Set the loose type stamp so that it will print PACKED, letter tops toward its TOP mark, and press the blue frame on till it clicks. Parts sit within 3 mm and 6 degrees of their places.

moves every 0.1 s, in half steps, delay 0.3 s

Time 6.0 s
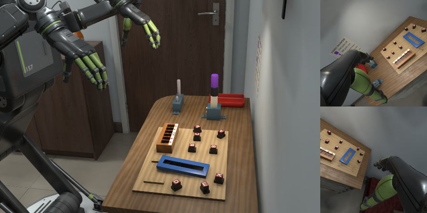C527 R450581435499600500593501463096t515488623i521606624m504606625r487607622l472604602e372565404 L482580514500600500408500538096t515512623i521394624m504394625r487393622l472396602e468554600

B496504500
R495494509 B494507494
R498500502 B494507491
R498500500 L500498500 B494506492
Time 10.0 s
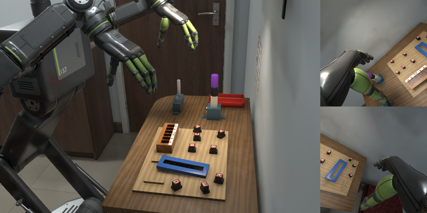C527 R477580433500600500592500462096t515488623i521606624m504606625r487607622l472604602e401565399 L510579512501600499408501539096t515512623i521394624m504394625r487393622l472396602e500554595

Lm502542455r502554453l507562474
Li498500500m502518467r499528453l504542454
Lm501504486r501507474l502515462
Lm500502493r501501489l500499482
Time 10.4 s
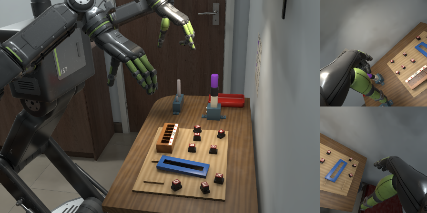C527 R478580433500600500592500462096t515488623i521606624m504606625r487607622l472604602e401565399 L510580512501600499408501539073t515512623i516396624m505452592r489454596l477447601e500554595

Lm500501495r501500495l500499494
L500498502t500490501i500510501l500499496
L502500500500498500500t500488501i500511501r500500498
L507504497500492500500t500486501i500514501r500500499l501500499
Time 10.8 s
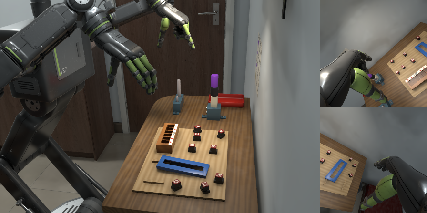C527 R478580433500600500592500462096t515488623i521606624m504606625r487607622l472604602e401565399 L510580512501600499408501539072t515512623i515394624m506456575r490460568l478461562e500554595

L515510492500484500500t500488500i500513500
L524518485500476500500t500487500i500513500
L533532481500470500500t500488500i500512500
L539548479500464500500t500488500i500512500
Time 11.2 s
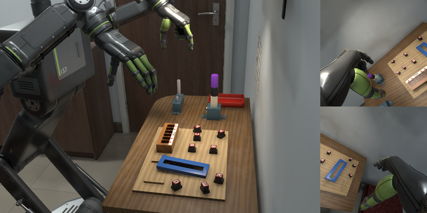C527 R478580433500600499592500462096t515488623i521606624m504606625r487607622l472604602e401565399 L512581511500600499406501533047t515496625i515412625m506457574r490460566l479461560e500554593

L540562477500462498500t500490500i500506500
L540574477500462498500t500492500i500505500
L539588479500462500500t500499500i500505500e511536455
L541596480500462500500t501484496i502521495m500500498r500499498l500500498e509542453
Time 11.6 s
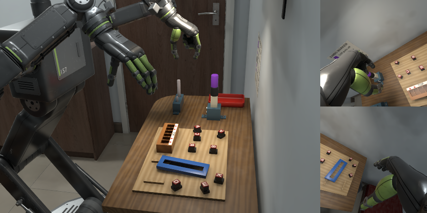C527 R478580433500600500592500462096t515488623i521606624m504606625r487607622l472604602e401565399 L520591506500600500400500509025t515482624i515426625m506457574r490460566l479461560e503557584

L542598478500464498500t500493499i500507499m500499500r500500499l500500499e506546444
L540600477500462498500t500501501i499495501m500500501r500500501l500500501e503550440
L540598477498462500500r500500501l500500501
L540594477498462500500
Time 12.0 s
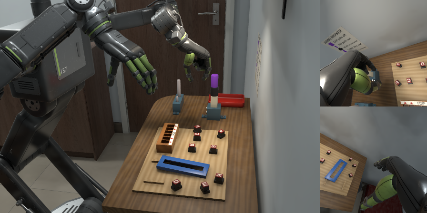C527 R478580433500600499592500462096t515488623i521606624m504606625r487607622l472604602e401565398 L529611501500600500402500481006t516470623i517440623m506457573r490460565l479461558e504566573

L541588480500462498500t500502500
L539576479500464498500
L535562481498468498500
L529546484498474500500
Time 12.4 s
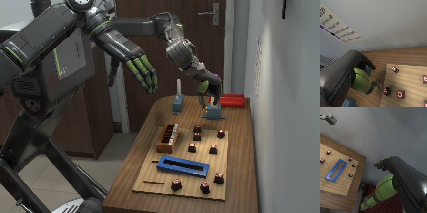C527 R478580433500600500592500462096t515488623i521606624m504606625r487607622l472604602e401565399 L538632495500600500411500454018t515477625i515429625m506457575r490460566l478461559e503578560

L520532491500482500500
L511518495500490498500
L504508501
L502502502498498500500
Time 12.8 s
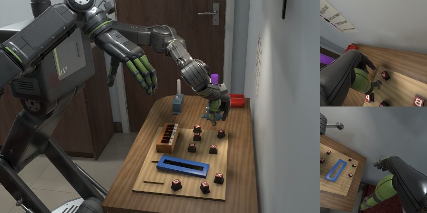C527 R478580433500600500592500462096t515488623i521606624m504606625r487607622l472604602e401565399 L545643492499600500422500437019t515477625i515429625m506457575r490460566l478461559e499585548

hold
hold
hold
hold
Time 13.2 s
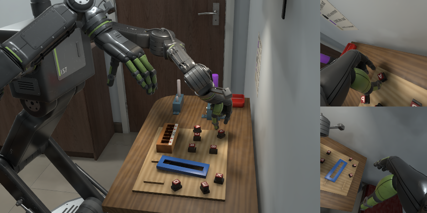C527 R478580433500600500592500462096t515488623i521606624m504606625r487607622l472604602e401565399 L546645491500600500424500435019t515477625i515429625m506457575r490460566l478461559e498586546

L497496504
L497494506
hold
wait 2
L500512502t500494500i500505500
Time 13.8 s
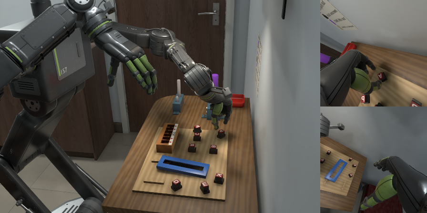C527 R478580433500600500592500462096t515488623i521606624m504606625r487607622l472604602e401565399 L545645491500600500424500435019t515477625i515429625m506457575r490460566l478461559e499585547

L500526502
L500532502t500494500i500506500e494512489
L500528502t500495500i500506500
L498518502t500496500i500506500
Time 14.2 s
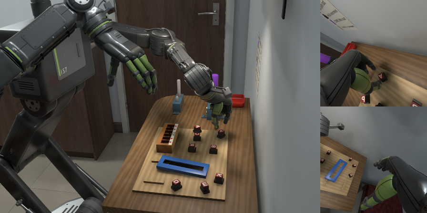C527 R477580433500600500592500462096t515488623i521606624m504606625r487607622l472604602e401565399 L546647491500600500424500435013t515473625i515433626m506457574r490460566l478461559e498587546

L497510504t500495500i501506500
Lt500496498i501506498
Lt501485495i502516494m500500497r500500498l500500498
L500500502t502475490i504524489r500500497l501500497
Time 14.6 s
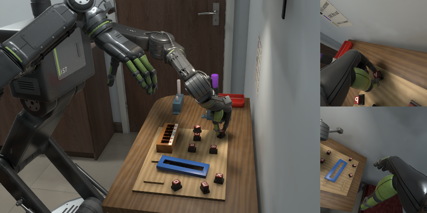C527 R478580433500600500592500462096t515488623i521606624m504606625r487607622l472604602e401565398 L546652491500600500424500435007t515469625i515437626m506457574r490460566l478461559e498589546

Lt503472488i505526488m500500497r500500497
Lm500500497r500500497l501499497
Lm500500497r500500497
Lm500500497r500500497l500500498
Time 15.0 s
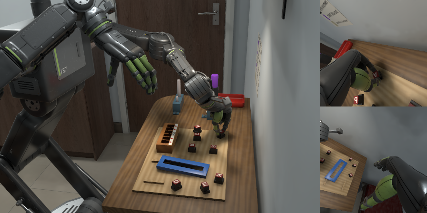C527 R478580433500600500592500462096t515488623i521606624m504606625r487607622l472604602e401565398 L546652491500600500424500435004t515468624i516440625m506457572r490460564l479461557e497589545

L497492504500502500500m500500497r500500497l500500498
L495482503500508500500
L490464501500522500500t504473489m500500497r500499497l500499498
L482450499500538500500
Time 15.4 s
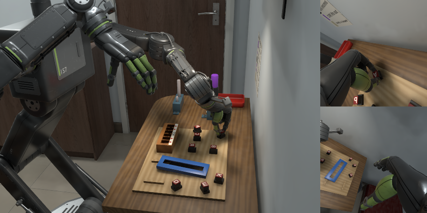C527 R478580433500600500592500462096t515488623i521606624m504606625r487607622l472604602e401565399 L546652491500600500424500435004t515467624i516440625m506456568r490460560l479460554e498589546

L474448498500556500500m500500497l500499498
L468454497500572500500e523466568
L464470497500582500500m500499498r499499499e517472575
L462486495500588502500e513482575
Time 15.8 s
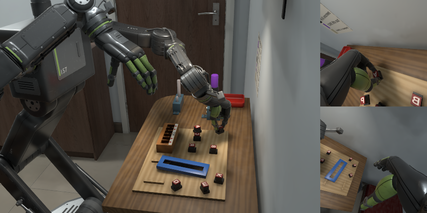C527 R478580433500600500592500462096t515488623i521606624m504606625r487607622l472604602e401565399 L543644491500600500412500453004t515467624i516440625m507456565r490459557l478459552e502583555

L462496495500588502500e508492570
L462500497500588502500r500498499e505498565
L463496493498588502500e501494561
L460502494498588502500e499500550
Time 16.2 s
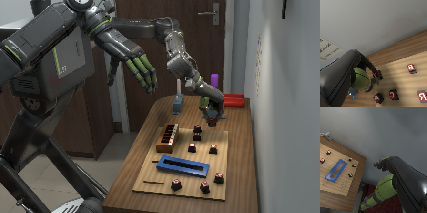C527 R478581433500600500592500462096t515488623i521606624m504606625r487607622l472604602e401565398 L536640489500600501401500512005t515467624i516440625m507455563r490458556l478459551e505579571

L462496495498590500500e498496542
L464498495498588500500e498496530
Re504508501 L464500495498584502500e502492516
L468496495498578502500e502494502
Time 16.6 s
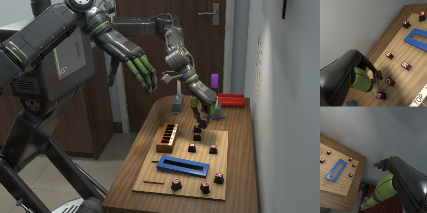C527 R478580433500600500592500462096t515488623i521606624m504606625r487607622l472604602e401564398 L528639488500600500429500570005t515467624i516440625m507455563r490457556l478459551e505578582

Re502504500 L468500497500576502500
L468496495500578500500
L467498493500580500500
L462504495500584502500
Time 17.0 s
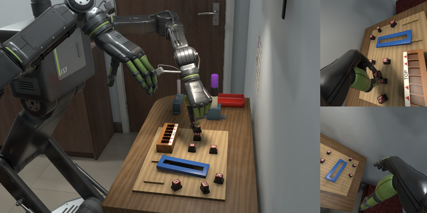C527 R478581433499600500592500462096t515488623i521606624m504606625r487607622l472604602e402565399 L520640487500600500482500598005t515467624i516440625m507455563r490457556l478459551e505577584

L463496493498590502500
L462496495498590500500
L460498494500590500500
L460498494500590500500e488506413
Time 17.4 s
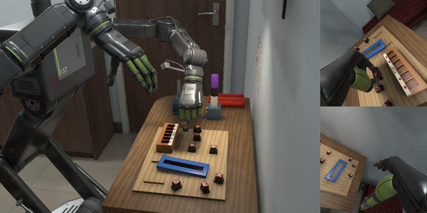C527 R478581433499600500592500462096t515488623i521606624m504606625r487607622l472604602e401565398 L513639485499600500541501591005t515467624i516440625m507455563r490457556l478459551e504585576

L462498495500590500500e483498409
L464498495500586500500e479490410
L466498495500580500500e476486416
L470498498500570500500e476488428
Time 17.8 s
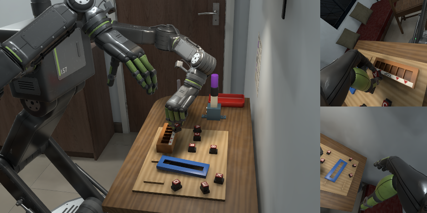C527 R478580433500600500592500462096t515488623i521606624m504606625r487607622l472604602e401565398 L505639483499600499589501546005t515467624i516440625m507455563r490457556l478459551e502587559

L476500499500556500500e478492442
L486506500500536500500
L492510503500520500500
L495510503
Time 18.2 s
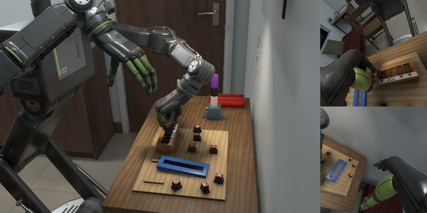C527 R477581433500600500592500462096t515488623i521606624m504606625r487607622l472604602e401565399 L498639482498600500600502492005t515467624i516440625m507455563r490457556l478459551e498584544

L497508504
L500506502
hold
L498500502
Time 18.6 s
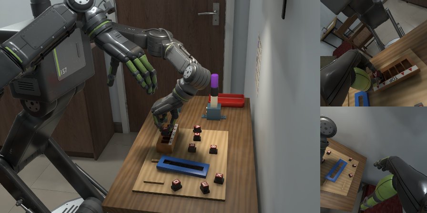C527 R478580433500600500592500462096t515488623i521606624m504606625r487607622l472604602e402565399 L497642482498600500598502479005t515467624i516440625m507455563r490457556l478459551e496585541

hold
hold
hold
L500500502498502498500
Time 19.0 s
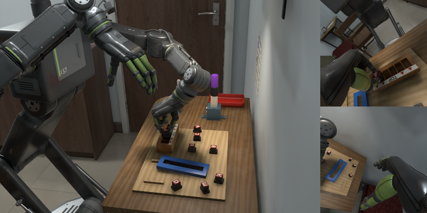C527 R478580433500600500592500462096t515488623i521606624m504606625r487607622l472604602e401565399 L497643481498600500598502479005t515467624i516440625m507455563r490457556l478459551e496586541

L500502502499504496500
L500504502499504496500
L498506502
L498508502
L498510502
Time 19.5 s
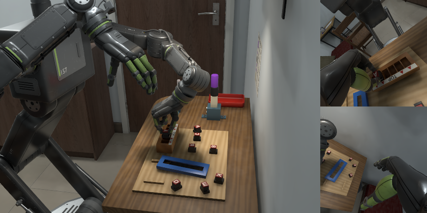C527 R478580433500600500592500462096t515488623i521606624m504606625r487607622l472604602e401565399 L497643481501600499597499477005t515467624i516440625m507455563r490457556l478459551e496586541

L500510502
L499510504
L497506504
L497502504
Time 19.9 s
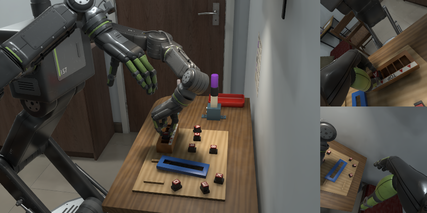C527 R478580433500600500592500462096t515488623i521606624m504606625r487607622l472604602e401565399 L497646481501600499597499477005t515467624i516440625m507455563r490457556l478459551e496587541

hold
hold
hold
hold
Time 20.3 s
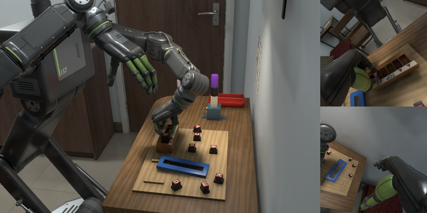C527 R478580433500600500592500462096t515488623i521606624m504606625r487607622l472604602e401565399 L497647481501600499597499477005t516467624i516440625m507455563r490457556l478459551e496587541

Ri499500500m500495500r500499500
Ri497500500m500471496r500482501l500495503
Ri495500500m501447477r501452490l503467506
Rm502448460r502438461l507440489
Ri497500500m502470456r502458450l507444460
Rr501484463l502472455
Rm500499489r501498481
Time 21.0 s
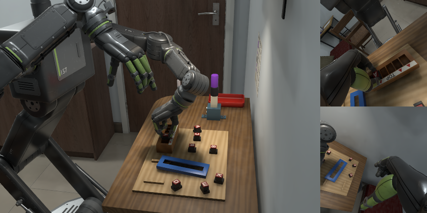C527 R478580433500600500592500462076t515488623i517604624m505553602r488556608l476567607e401565399 L497647481501600499597499477005t516467624i516440625m507455563r490457556l478459551e496587541

Rm500500497l501500492
Rt500504501i500492501r500500495l501500496 Lt504478492i504521492
R502498502500502500500t500512501i500484501 Lt501491498i501508498
R504500501500504500500t500514501i500485501 L500496502t500501500i499499500
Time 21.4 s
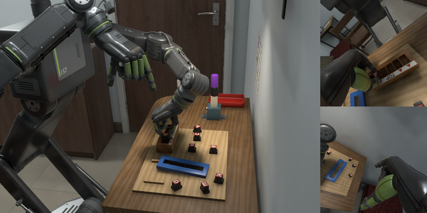C527 R478580433500600500592500462072t515488623i515605624m506544575r490540568l478539563e401565399 L497647481501600499597499477005t516467624i516440625m507455563r490457556l478459551e496587541

R514506500500508500500t500513500i500487500 L499494504t499503500i498497500
R525512497500516500500t500512500i500487500 L498492502t499504499i499496499
R537524493500522500500t500513500i500488500 Lt499509500i499491500m500500502r500501502l501502502
R546538492500526500500t500513500i500488500 L500494502t499507500i499493500m500501507r500502506l501502505
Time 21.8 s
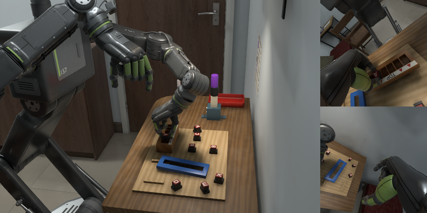C527 R479581433500600500591500459048t515502624i515587625m506544575r490540566l479539560e403565399 L497647481501600499597499477008t516470624i516437626m507455563r490457556l478459551e496587541

R550556491500530498500t500511500i500495500 L499486506500498500500m500501509r500502504l501502505
R552570491498532498500t500509500i500496500 L499474508500496500500m500501507r500503504l500501503
R552582491498530500500t500508499i501489498m500500499r500500499l500500499 L503460519500486500500m500500502r500502504l500500502
R550590491500530500500t500501500i500498500m500499500r501500500 L508446531500474500500m500500502l500500502e525474554
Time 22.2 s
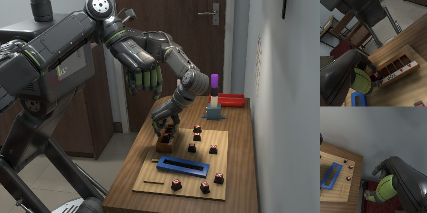C527 R490592430500600500580500440024t515519624i515573625m506544575r490540566l479539560e410567401 L497644481501600499597499478019t515477624i515429625m507457571r490459561l479461556e496587541

R550596491500530500500t501511498i501489498m500500499 L513428550500460500500m500500502e535462582
R551596493498530498500t500499500i499504501m500500501r500500501 L515416563500448500500r500499502l500500502
R550598493498530498500 L518408571500442500500
R550594491498532498500t499495501 L520400572500438502500
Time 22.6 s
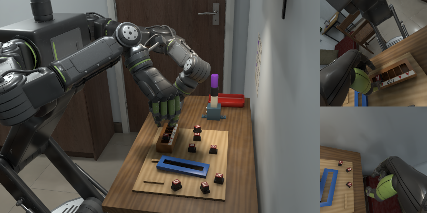C527 R500609428499600501567501425015t515525624i516567625m506543574r491540566l478539559e420574405 L499634487501600500600499495020t515478624i515429625m507457573r490461564l478461558e501581553

R550592489500532500500 L520400572500438502500r500500501l501500501e504456612
R550582491500530500500 L520402570500438500500e492450610
R546568490500528498500m500500499 L518404569500438500500
R540556492498524498500 L518410571500438502500
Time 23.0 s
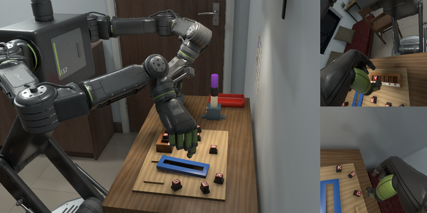C527 R511630426499600500547500412019t515523624i515570625m506544575r490540566l479539559e430584412 L504614502501600500592499539020t515478624i515429625m507457574r490460566l478461559e505572579

R529538494498518498500 L518420571500438502500
R519526497500512500500 L520436572500438500500
R508512497500506500500 L518456569502438500500e461480585
R502504498 L519468567502438500500e458486581
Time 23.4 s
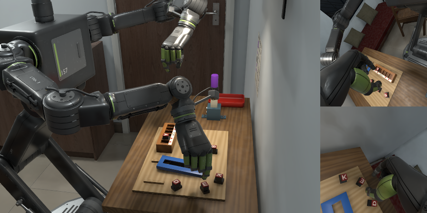C527 R520643424500600500531500405019t515523624i515570625m506544574r490540566l479539559e439590421 L508595517501600500565500576020t515478624i515429625m507457574r490460566l479461560e500564601

R498500500 L517482563500444500500e457496573
L514492557500450500500
L510500542500462500500
L506506525500476500500
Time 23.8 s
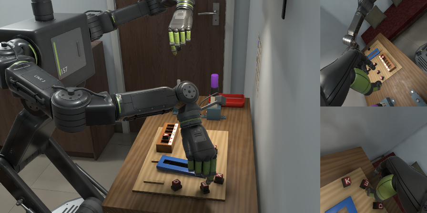C527 R522645424500600500528500404019t515523624i515570625m506544574r490540566l479539559e441590423 L513588532501600500525500597020t515478624i515429625m507457574r490460566l479461560e491561619

L503510510502488500500
L500510502
hold
L496500499
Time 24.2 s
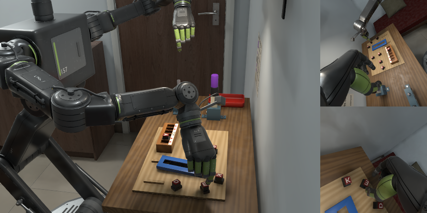C527 R522645424500600500528500404019t515523624i515570625m506544574r490540566l479539559e441590423 L515589539500600500505500600020t515478624i515429625m507457574r490460566l479461560e486563626

hold
hold
hold
hold
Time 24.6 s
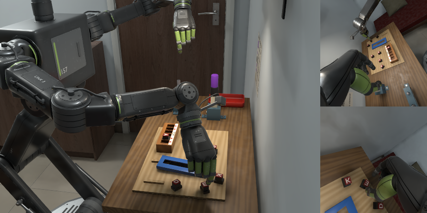C527 R522645424500600500529500404019t515523624i515570625m506544574r490540566l479539559e441590423 L515590539500600501505499600020t515478624i515429625m507457574r490460566l479461560e486563627

L497498495
R496496499
L497498495
L496498497
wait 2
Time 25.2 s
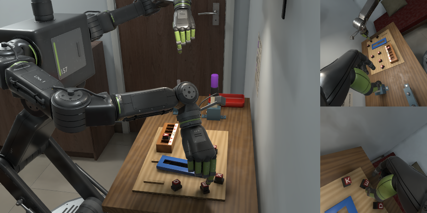C527 R521645424500600500529500404019t515523624i515570625m506544574r490540566l479539559e441590423 L515590538500600501505499600020t515478624i515429625m507457574r490460566l479461560e486563626

R498512500t500505500i500495500
R500526500
R500532500t500505500i500495500
R500528500t500504500i500495500
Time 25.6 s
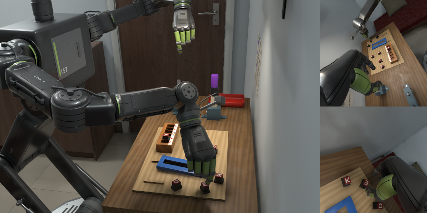C527 R521646424500600500528500404018t515524624i515570626m506544574r490540566l479539559e441590423 L515590538500600501505499600020t515478624i515429625m507457574r490460566l479461560e486563626

R498518500500502498500t500504500i500495500
R498510500t500504500i500494500
Rt500504500i501494500
Rt500506498i501493498r500500499
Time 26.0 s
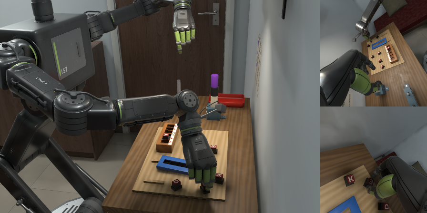C527 R522652424500600500528500404008t515530624i515563626m506544574r490540566l479539559e441593424 L515590538500600501505499600020t515478624i515429625m507457574r490460566l479461560e486563626

Rt502516495i503484494m500500497r500500497l500501498
Rt503526489i505475488l501500497
Rt503527489i505474488m500500497r500500497l501501497
Rt503528489i505473488m500500497r500500497l501501498
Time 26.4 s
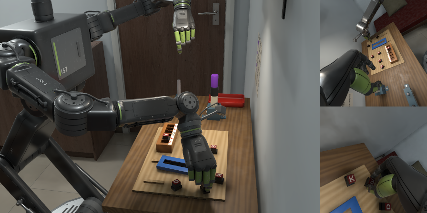C527 R522653424500600500528500404006t515531624i516560626m506544573r490540565l478539559e441594424 L515590538500600501505499600020t515478624i515429625m507457574r490460566l479461560e486563626

Rm500500497r500500497l501501498
R495492503500498500500m500500497r500500497l500500498
R494484513500494500500m500500497r500500497l500500498
R489466535500486500500
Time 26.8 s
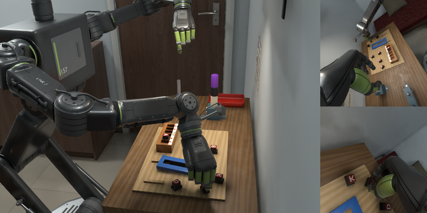C527 R522653424500600500528500404005t515532624i516560625m506544569r490540561l479540555e441594424 L515590538500600501505499600020t515478624i515429625m507457574r490460566l479461560e486563626

R482450556500476500500m500500497r500501498l500501498
R474442581500466500500
R472446597500460500500m500500497r500501498l500501498
R469464605500458500500
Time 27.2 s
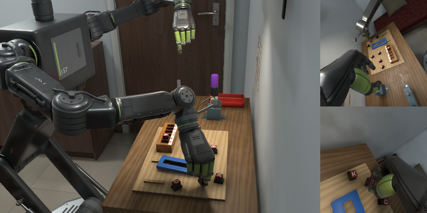C527 R520647431500600500538500407005t515532624i516560626m507544566r490540558l479541553e440591422 L515590538500600501505499600020t515478624i515429625m507457574r490460566l479461560e486563626

R468480609500456500500
R468492609500456500500m500501499r499502499e508510511
R468496609500456500500e512512516
R468500607500456500500
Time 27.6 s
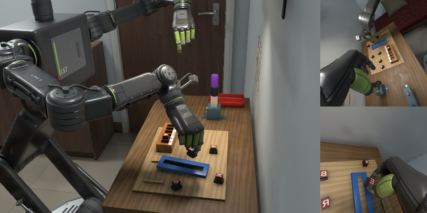C527 R514639453501600499564499423005t515532624i516560626m507544563r490541557l478542551e439588421 L515590538500600501505499600020t515478624i515429625m507457574r490460566l479461560e486563626

R468500607500456500500
R469500605502456500500
R469502603502456500500
R473510589500464500500
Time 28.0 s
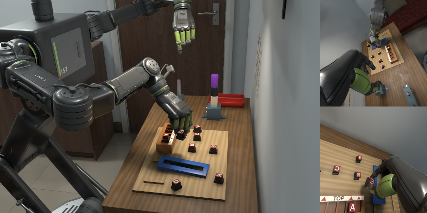C527 R507639476501600499585498448005t515532624i516560626m507545562r490543556l478542551e443589425 L515590538500600501505499600020t515478624i515429625m507457574r490460566l479461560e486563626

R478516570500472500500t504528488
R486516542502482500500
R491510521502490500500
R495506505
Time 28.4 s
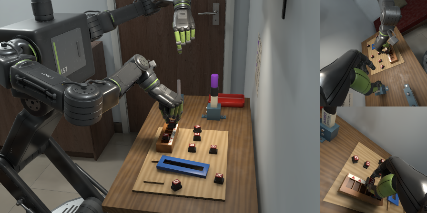C527 R502641496501600499596499473005t515532624i516560626m507545562r490543556l478542551e447591431 L515590538500600501505499600020t515478624i515429625m507457574r490460566l479461560e486563626

R496504499
Rt505527489i505472487
R498500500
R498500500
